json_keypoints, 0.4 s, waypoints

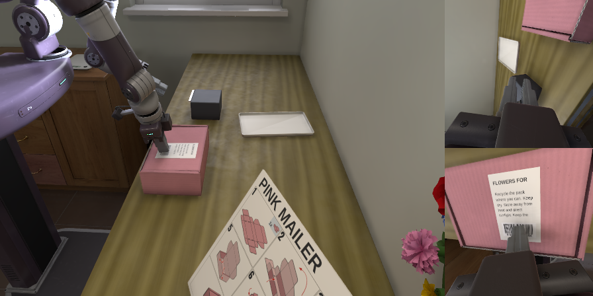R 449 -26 872, 10 26 -96, 11 -96 -25, 0. L 404 203 946, 85 4 -52, -52 1 -85, 12. Base. Camera 669 -759 1383, -6 82 -57, 100 6 -1
{"right": {"points": [437.0, -57.5, 987.2, 448.1, -16.5, 874.5, 450.2, -35.7, 869.5]}, "left": {"points": [301.4, 198.1, 1008.6, 395.5, 202.7, 932.6, 412.2, 202.3, 960.0]}, "base": [0.0, 0.0, 0.000]}

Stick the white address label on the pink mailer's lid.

{"right": {"points": [434.5, -59.3, 993.8, 446.4, -19.5, 880.8, 448.7, -38.8, 876.0]}, "left": {"points": [302.2, 197.1, 1008.7, 396.3, 201.7, 932.6, 413.0, 201.3, 960.0]}, "base": [-0.1, 0.0, 0.000]}
